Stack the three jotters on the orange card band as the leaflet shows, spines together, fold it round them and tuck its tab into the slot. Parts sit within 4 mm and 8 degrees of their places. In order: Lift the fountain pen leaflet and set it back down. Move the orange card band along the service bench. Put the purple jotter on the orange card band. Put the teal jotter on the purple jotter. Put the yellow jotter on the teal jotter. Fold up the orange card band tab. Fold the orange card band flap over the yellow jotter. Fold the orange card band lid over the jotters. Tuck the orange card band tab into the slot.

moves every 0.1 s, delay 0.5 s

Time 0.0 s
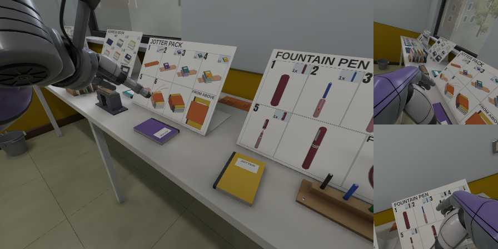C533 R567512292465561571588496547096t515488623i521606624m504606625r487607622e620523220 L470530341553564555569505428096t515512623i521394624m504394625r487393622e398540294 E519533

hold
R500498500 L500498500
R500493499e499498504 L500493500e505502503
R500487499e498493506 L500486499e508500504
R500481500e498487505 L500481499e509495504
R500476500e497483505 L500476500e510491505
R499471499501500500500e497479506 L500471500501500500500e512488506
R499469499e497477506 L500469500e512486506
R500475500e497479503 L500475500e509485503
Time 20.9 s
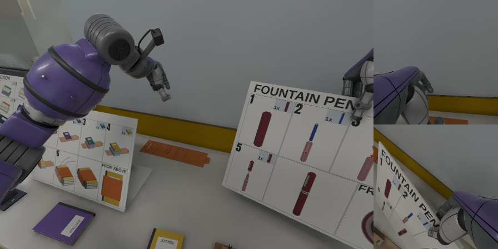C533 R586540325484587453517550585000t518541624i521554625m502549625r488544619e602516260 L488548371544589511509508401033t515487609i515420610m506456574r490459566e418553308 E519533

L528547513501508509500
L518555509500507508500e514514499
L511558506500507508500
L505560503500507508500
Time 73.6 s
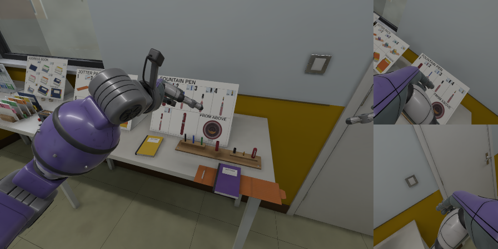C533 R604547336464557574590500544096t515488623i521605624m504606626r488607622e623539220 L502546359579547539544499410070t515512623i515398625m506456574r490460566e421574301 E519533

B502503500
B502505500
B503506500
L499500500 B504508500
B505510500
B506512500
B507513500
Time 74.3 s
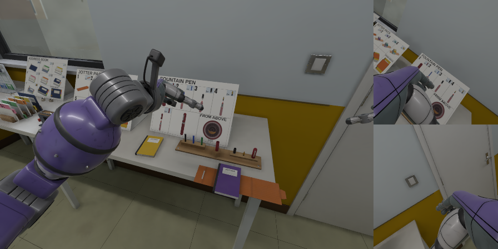C533 R604547336464557574590500544096t515488623i521605624m504606626r487607622e622539220 L502546359579547539544499410070t515512623i515398625m506456574r490460566e421574301 E519533

B508514500
B508516500
B509518500
B510519500
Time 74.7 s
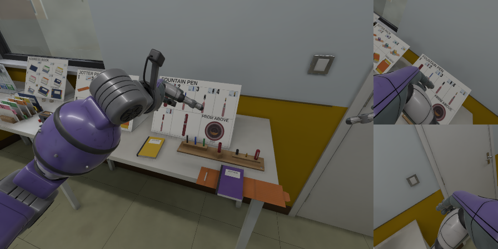C533 R604547336464557574590500544096t515488623i521605624m504606626r487607622e622539220 L502546359579547539545499410070t515512623i515398625m506456574r490460566e421574301 E519533

B511521500
B511522500
B512524500
B513525500
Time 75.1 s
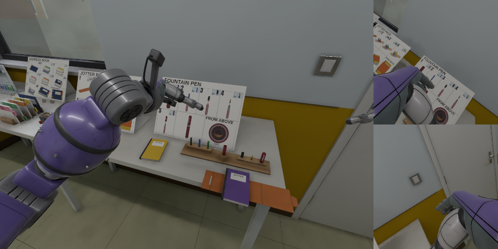C533 R604547336464557574590500544096t515488623i521605624m504606626r487607622e622539220 L502546359579547539544499410070t515512623i515398625m506456574r490460566e421574301 E519533

B514526500
B515528499
B515530499
B516531500
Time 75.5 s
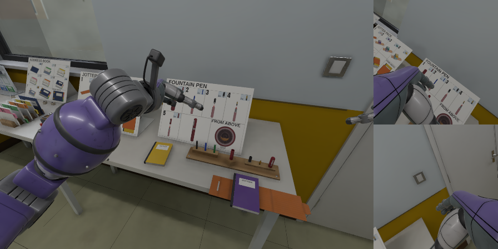C533 R604547336464557574590500544096t515488623i521605624m504606626r487607622e622539220 L502546359579547539545499410070t515512623i515398625m506456574r490460566e421574301 E519533

B516532500
B517533500
B518534500
B518535500
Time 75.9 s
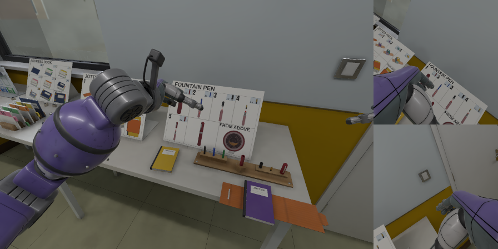C533 R604547336464557574590500544096t515488623i521605624m504606626r487607622e622539220 L502546359579547539545499410070t515512623i515398625m506456574r490460566e421574301 E519533

B519537500
B519537500
B519538500
B520539500
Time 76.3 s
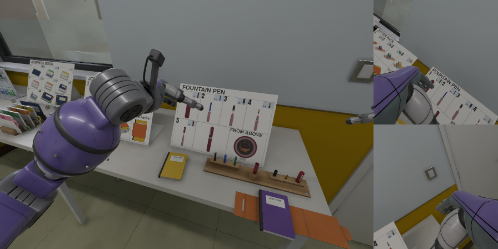C533 R604547336464557574590500544096t515488623i521605624m504606626r488607622e623539220 L502546359579547539545499410070t515512623i515398625m506456574r490460566e421574301 E519533

B520539500
B521539500
B521540499
B522542499
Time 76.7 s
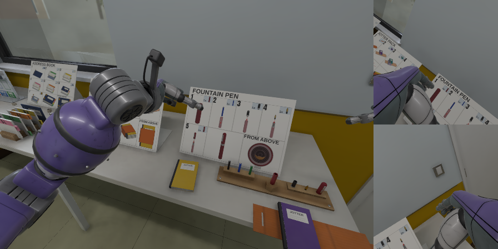C533 R604547336464557574590500544096t515488623i521605624m504606626r488607622e623539220 L502546359579547539545499410070t515512623i515398625m506456574r490460566e421574301 E519533

B522543500
B522542500
B521542500
B522543500
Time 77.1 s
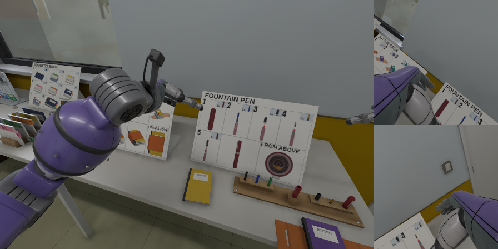C533 R604547336464558574590500544096t515488623i521605624m504606626r488607622e623539220 L502546359579547539544499410070t515512623i515398625m506456574r490460566e421574301 E519533

B522544500
B523544500
B523544500
B522543500
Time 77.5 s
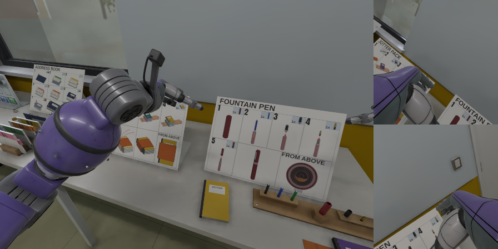C533 R604547336464558574590500544096t515488623i521605624m504606626r488607622e623539220 L502547359579547539545499410070t515512623i515398625m506456574r490460566e421574300 E519533

B522543499
B523544499
B523544500
B522544500
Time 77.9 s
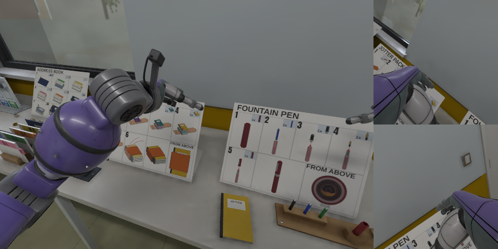C533 R604547336464557574590500544096t515488623i521605624m504606626r487607622e623539220 L502546359579547539545499410070t515512623i515397625m506456574r490460566e421574301 E519533

B522544500
B522542500
B522543500
B522543500
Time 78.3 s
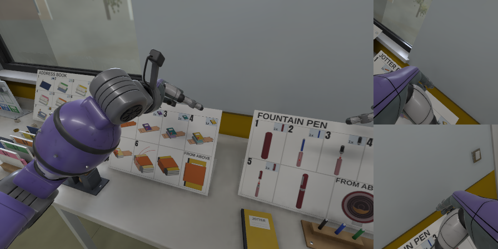C533 R604547336464557574590500544096t515488623i521605624m504606626r487607622e623539221 L502546359579547539545499410070t515512623i515397625m506456574r490460566e421574301 E519533

B522541500
B521540500
B520540499
B520539499
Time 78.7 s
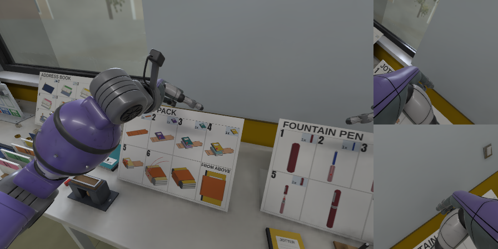C533 R604547336464557574590500544096t515488623i521605624m504606626r488607622e623539220 L502546359579547539544499410070t515512623i515397625m506456574r490460566e421574301 E519533

B520539500
B520538500
B519537500
B518535500
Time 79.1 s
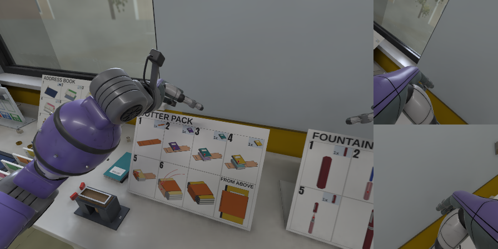C533 R604547336464558574590500544096t515488623i521605624m504606626r488607622e623539220 L502546359579547539544499410070t515512623i515397625m506456574r490460566e421574301 E519533

B518534500
B517533500
B517533500
B516532500
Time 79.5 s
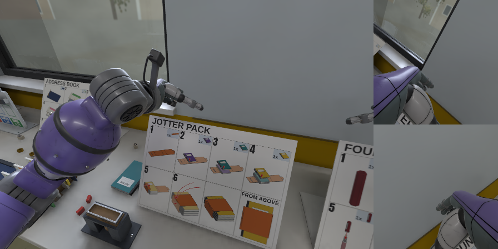C533 R604547336464557574590500544096t515488623i521605624m504606626r487607622e623539220 L502546359579547539545499410071t515512623i515397625m506456574r490460566e421574301 E519533

B516530500
B515529500
B514528499
B514527499
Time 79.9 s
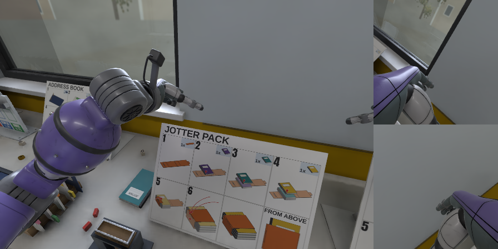C533 R604547336464557574590500544096t515488623i521605624m504606626r488607622e623539220 L502546359579547539544499410071t515512623i515397625m506456574r490460566e421574301 E519533

B513525500
B512523500
B511521500
B511520500
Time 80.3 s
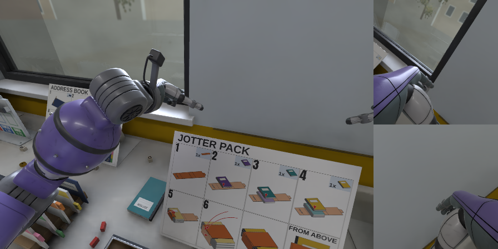C533 R604547336464557574590500544096t515488623i521605624m504606626r487607622e623539220 L502546359579547539544499410071t515512623i515396624m506456574r490460566e421574301 E519533

B510519500
B509518500
B508516500
B507514500
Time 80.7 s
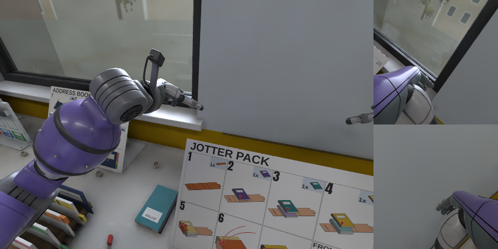C533 R604547336464558574590500544096t515488623i521605624m504606626r488607622e623539220 L502547359579547539544499410071t515512623i515396624m506456574r490460566e421574300 E519533

B506513500
B505511500
B505509500
B504507500
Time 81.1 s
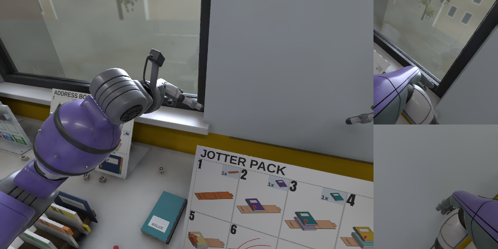C533 R604547336464558574590500544096t515488623i521605624m504606626r488607622e622539221 L502547359579547539545499410071t515512623i515396624m506456574r490460566e420574301 E519533

B503506500
B502504500
B502503500
hold
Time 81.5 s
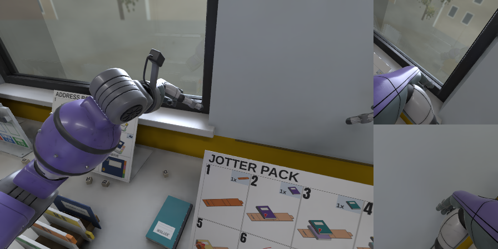C533 R604547336464558574590500544096t515488623i521605624m504606626r487607622e623539220 L502546359579547539544499410071t515512623i515396624m506456574r490460566e421574301 E519533

hold
hold
hold
hold
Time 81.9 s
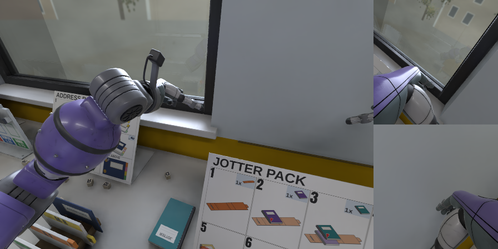C533 R604547336464558574590500544096t515488623i521605624m504606626r487607622e623539220 L502546359579547539544499410071t515512623i515396624m506456574r490460566e421574301 E519533

hold
hold
L499504498501504501500
L499508497502508502500
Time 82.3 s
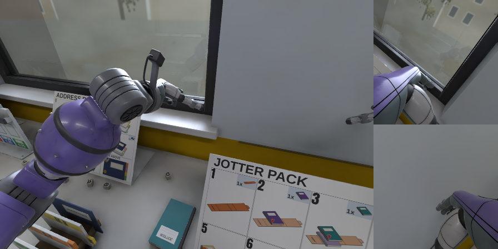C533 R604547336464558574590500544096t515488623i521605624m504606626r487607622e623539220 L502546359579547539544499410071t515512623i515396624m506456574r490460566e421574301 E519533

L498513495502513502500
L497516494503516503500
L497518493503518503500
L497518493503519503500
L497518492503519503500
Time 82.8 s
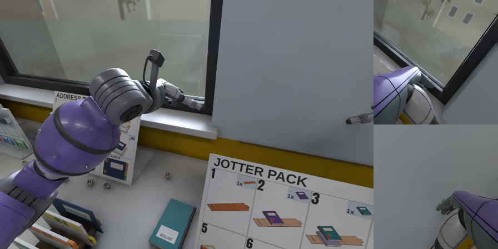C533 R604547336464557574590500544096t515488623i521605624m504606626r488607622e623539220 L502547359580547538543500410071t515512623i515396624m506456574r490460566e420574300 E519533

L497518493503518503500
L497518493503519503500
L498518493504519503500
L498518493504519503500
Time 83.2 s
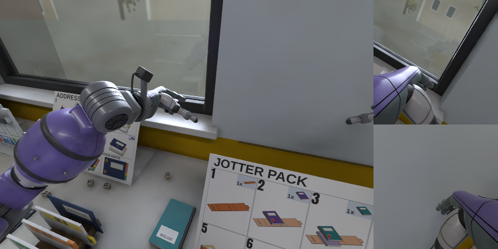C533 R604547336464557574590500544096t515488623i521605624m504606626r488607622e623539220 L502553356584549523523505403071t515512623i515396624m506456574r490460566e411574294 E519533

L498518493503518503500
L498518493503518504500
L499518493503518504500
L499518492504519503500
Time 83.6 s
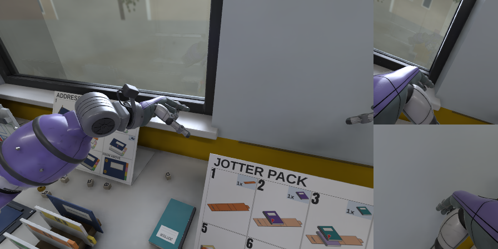C533 R604547336464557574590500544096t515488623i521605624m504606626r488607622e623539220 L501561352585552502496510401071t515512623i515396624m506456574r490460566e402570288 E519533

L499518492504519503500
L499518492504519503500
L500518492503519504500
L500518492503519504500
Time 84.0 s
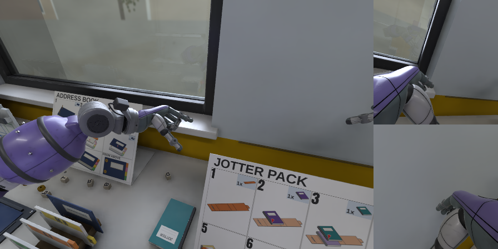C533 R604547336464557574590500544096t515488623i521605624m504606626r487607622e623539220 L500568349581557483470514405071t515512623i515396624m506456574r490460566e399566287 E519533

L499518492504519504500
L499518492504519503500
L500517492503518503500
L500518491503519504500
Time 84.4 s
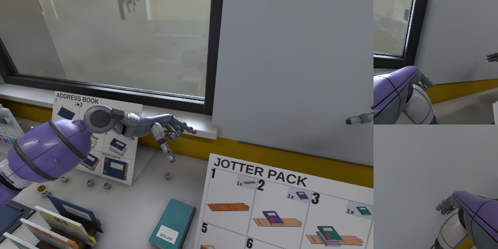C533 R604547336464558574590500544096t515488623i521605624m504606626r487607622e623539220 L499576345571561466447517417071t515512623i515396624m506456574r490460566e402570288 E519533

L500517491504519504500e515499512
L500518492504519504500
L500518492503518504500
L500518491503518504500
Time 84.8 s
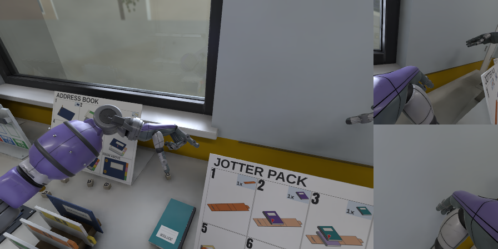C533 R604547336464558574590500544096t515488623i521605624m504606626r488607622e623539220 L498583341557567452426517435071t515512623i515396624m506456574r490460566e409574292 E519533

L500517491504518503500
L500518491504519503500
L500518491503519504500
L500518491503519504500
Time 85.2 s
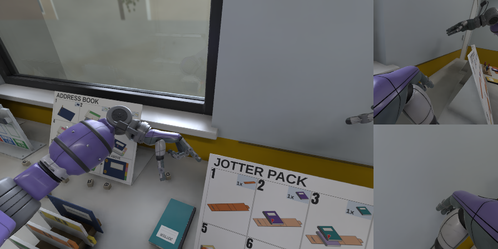C533 R604547336464557574590500544096t515488623i521605624m504606626r488607622e623539220 L497591337540572443411516458071t515512623i515396624m506456574r490460566e415575297 E519533

L501518490504518504500
L500519490504519504500
L500518490504518504500
L500518491503518503500
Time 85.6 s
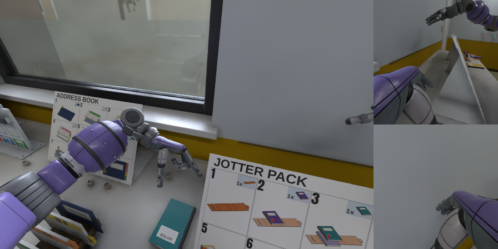C533 R604547336464558574590500544096t515488623i521605624m504606626r488607622e623539220 L496599333521576438402513483071t515512623i515396624m506456574r490460566e423575301 E519533

L500516491503517503500
L501513492503514503500
L500509495502510502500
L500505497501505501500
